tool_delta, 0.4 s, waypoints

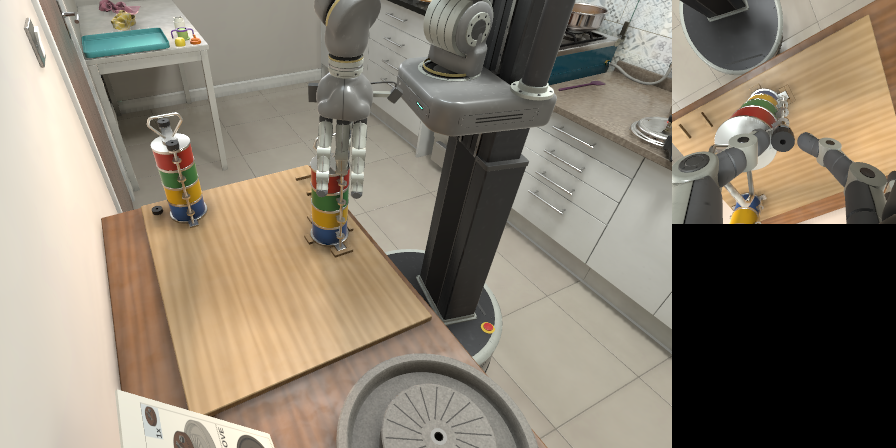R 20 443 727, 0 100 0, -7 0 -100, 29, tips 0 -28 176, 30 124 157, 0 25 178, -30 124 157. Base. Camera 701, 1 64 77, 100 -1 0

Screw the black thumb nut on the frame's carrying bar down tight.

R499499500500500513492t500504499i500499501m500496500r500499501 B500500500
